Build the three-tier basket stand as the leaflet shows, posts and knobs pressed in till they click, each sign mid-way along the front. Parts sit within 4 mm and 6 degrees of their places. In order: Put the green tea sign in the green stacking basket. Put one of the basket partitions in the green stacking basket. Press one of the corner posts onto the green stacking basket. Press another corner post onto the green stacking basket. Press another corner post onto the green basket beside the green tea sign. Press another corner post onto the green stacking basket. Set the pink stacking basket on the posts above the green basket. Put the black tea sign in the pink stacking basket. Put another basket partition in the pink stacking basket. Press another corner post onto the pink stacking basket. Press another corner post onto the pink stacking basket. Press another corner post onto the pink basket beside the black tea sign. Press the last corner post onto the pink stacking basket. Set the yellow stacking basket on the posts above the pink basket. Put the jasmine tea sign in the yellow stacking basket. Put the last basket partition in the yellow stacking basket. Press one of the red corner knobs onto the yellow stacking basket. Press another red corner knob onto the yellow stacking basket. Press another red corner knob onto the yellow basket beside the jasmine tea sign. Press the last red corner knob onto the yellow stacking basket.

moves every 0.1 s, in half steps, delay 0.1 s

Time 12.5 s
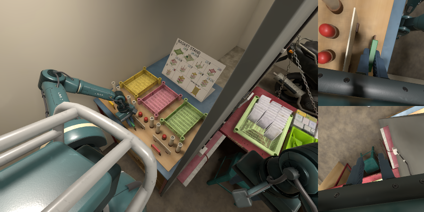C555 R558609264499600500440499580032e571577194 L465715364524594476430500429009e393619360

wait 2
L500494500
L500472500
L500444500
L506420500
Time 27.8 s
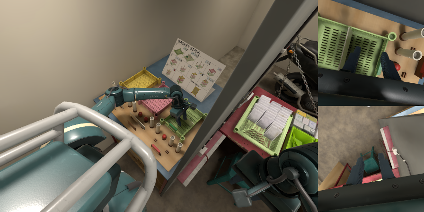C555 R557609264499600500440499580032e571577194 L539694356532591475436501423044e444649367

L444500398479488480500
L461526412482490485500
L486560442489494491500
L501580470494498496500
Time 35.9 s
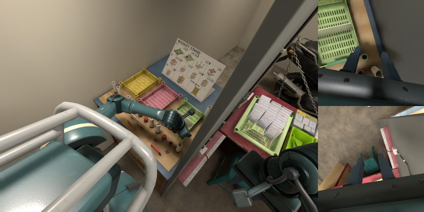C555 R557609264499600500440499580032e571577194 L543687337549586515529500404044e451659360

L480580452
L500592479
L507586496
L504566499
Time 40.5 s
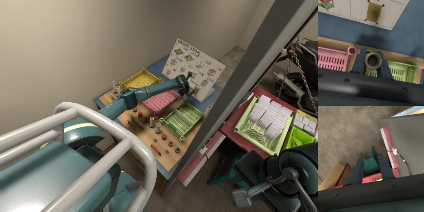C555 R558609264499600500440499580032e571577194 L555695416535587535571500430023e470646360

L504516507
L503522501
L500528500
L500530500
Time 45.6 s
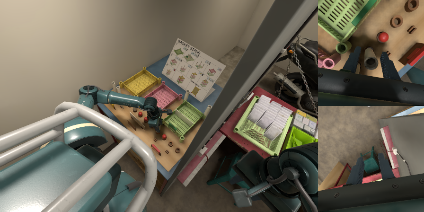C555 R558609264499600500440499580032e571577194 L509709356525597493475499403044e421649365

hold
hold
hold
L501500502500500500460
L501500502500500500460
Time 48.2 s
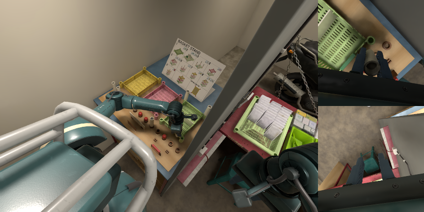C555 R557609264499600500440499580032e571577194 L538695343524597493475500403023e453653363

L543502490
L525508494
L510516499501500497500
L503522501
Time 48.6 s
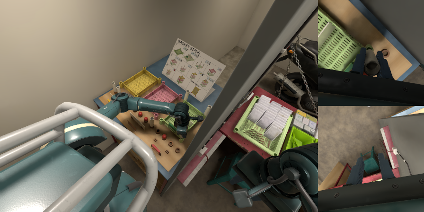C555 R558609264499600500440499580032e571577194 L545696342524597493475500403023e459654361

L500528500
L500530500
L500530500
L500524500
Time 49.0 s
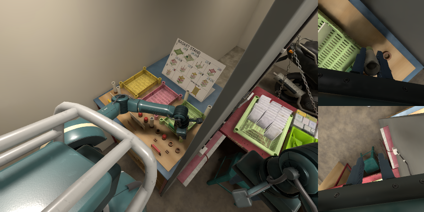C555 R557609264499600500440499580032e571577194 L545701342525597494475501403023e459656360

L500524500
L498522501
L498512501
L498502501
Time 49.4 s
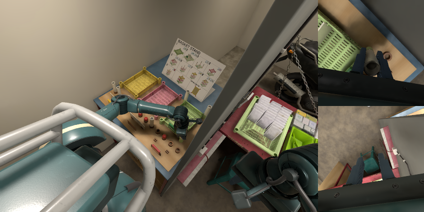C555 R557609264499600500440499580032e571577194 L545701342525597494475501403023e459656360

L498500501
hold
hold
L500500500498500501521
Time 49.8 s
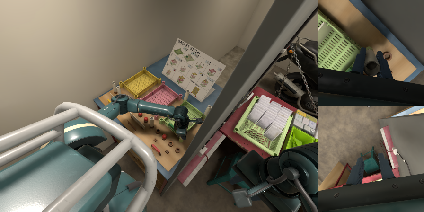C555 R557609264499600500440499580032e571577194 L545701342525597494475501403023e458656360

hold
hold
hold
hold
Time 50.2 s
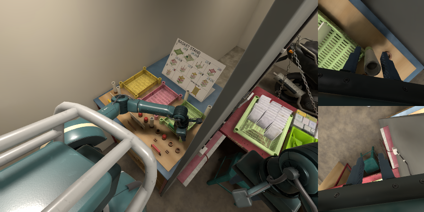C555 R557609264499600500440499580032e571577194 L545701342525597493475500403044e458656360

hold
L500486500
L500462500
L496434501
L490416503500502500500
L471424515500510500500
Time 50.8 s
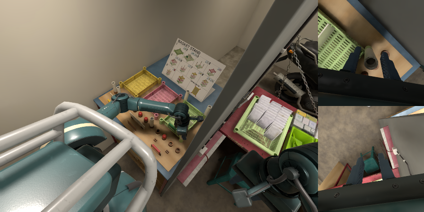C555 R558609264499600500440499580032e571577194 L545692342525596493475500403044e459651363

L443454531499520498500
L419484543499526496500
L410502546498530494500
L410512546497530497500
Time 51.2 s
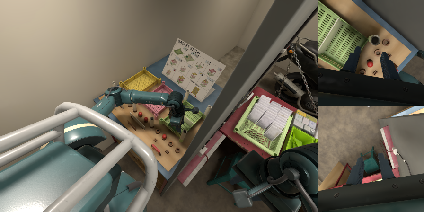C555 R557609264499600500440499580032e571577194 L532683348526596489461500408044e443647368

L410518548497530497500
L412522547497530497500
L412528547499528496500
L417536543499528496500
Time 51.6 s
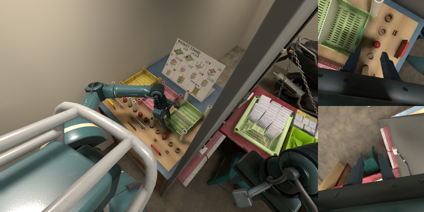C555 R558609264499600500440499580032e571577194 L513687358526595481442500418044e422642368

L422550540497526497500
L445564530497518499500
L471580515500510500500
L493582504500504500500
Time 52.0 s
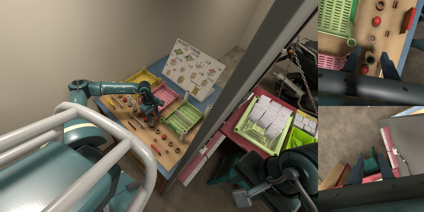C555 R557609264499600500440499580032e571577194 L499698365525594476430500428044e412640366

L500570500
L502546499
L500520500
L500504500
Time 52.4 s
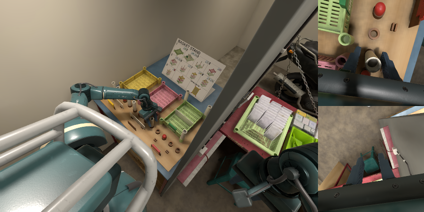C555 R558609264499600500440499580032e571577194 L499710365524594476430500429044e413644365

hold
hold
L499500498500500500460
L499500498500500500460
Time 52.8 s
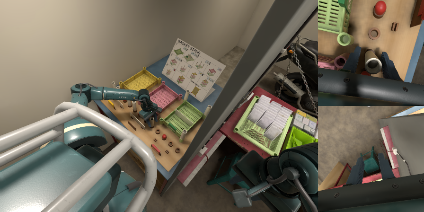C555 R558609264499600500440499580032e571577194 L499711365524594476430500429038e413644365

L499500498500500500462
hold
hold
L498496501
L499474503
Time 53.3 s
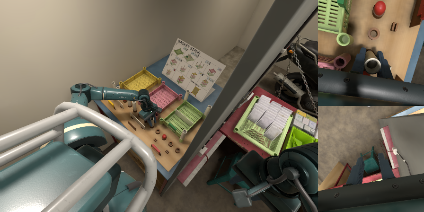C555 R558609264499600500440499580032e571577194 L499711365524594476430500429023e413644365

L497448505
L499426517
L505418530
L530434543
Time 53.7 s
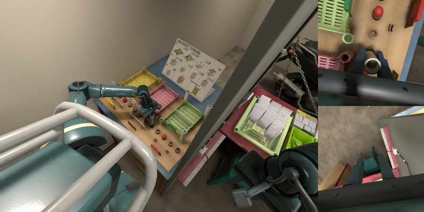C555 R557609264499600500440499580032e571577194 L499699367524594476430500429023e412639366

L553460546
L557494532
L543514518
L523518505
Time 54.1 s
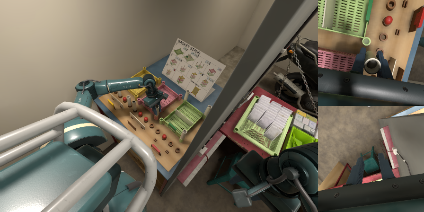C555 R558609264499600500440499580032e571577194 L508693375524594475430499429023e424643368

hold
hold
hold
L510500486
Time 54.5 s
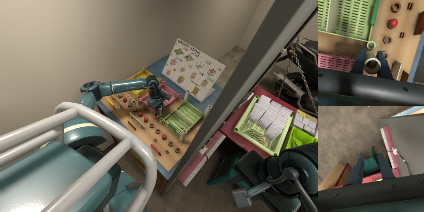C555 R557609264499600500440499580032e571577194 L510694375524594476430500429023e424644368

L519502475
L519506475
L513510483
L506516494
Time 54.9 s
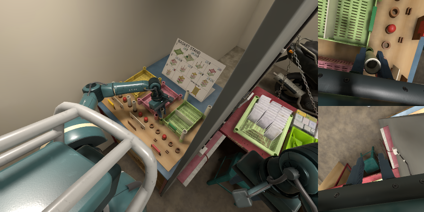C555 R558609264499600500440499580032e571577194 L513696371524594476430500429023e427645368

L501524497
L500528500
L500532500
L500528500
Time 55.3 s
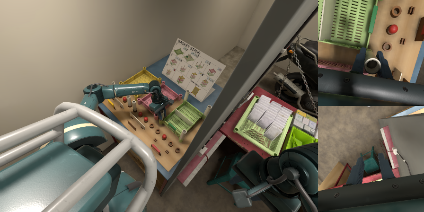C555 R557609264499600500440499580032e571577194 L514700371524594476430500429023e427647367

L500528500
L500530500
L500526500
L498516501
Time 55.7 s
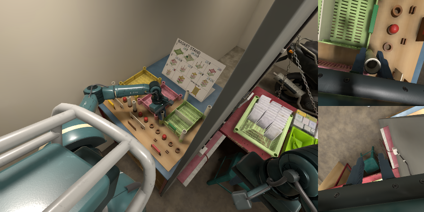C555 R557609264499600500440499580032e571577194 L514701371524594476430500429023e428647367

L498506501
L498504501
hold
hold
hold
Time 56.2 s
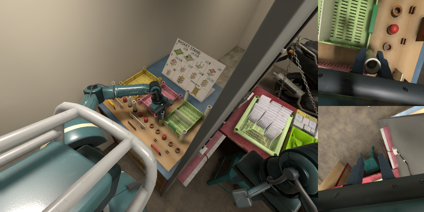C555 R558609264499600500440499580032e571577194 L514701371524594476430500429023e427647367

L500500500
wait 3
L500500500500500500521
hold
hold
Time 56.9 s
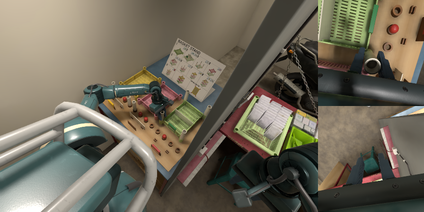C555 R557609264499600500440499580032e571577194 L514701371524594476430500429036e427647367

hold
hold
L500480500
L498452501
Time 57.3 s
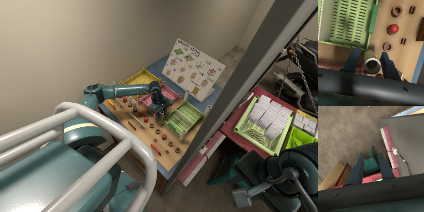C555 R558609264499600500440499580032e571577194 L514699371524594476430500429044e427647367

L494426508500496500500
L490412516500494500500
L488428533500482500500
L486456549499472498500
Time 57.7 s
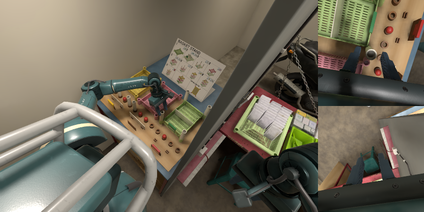C555 R558609264499600500440499580032e571577194 L512683374526594478434500425044e425641369

L487482557499464498500
L489496556499462498500
L490504554499462498500
L492508553501462497500
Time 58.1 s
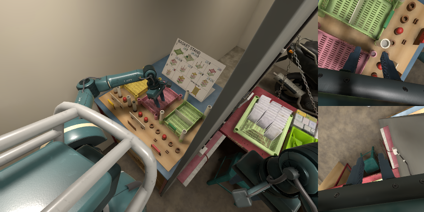C555 R558609264499600500440499580032e571577194 L509681385532593485456501410044e421639369

L492510553501462497500
L492512553499462498500
L494514552499462496500
L494516552501462497500
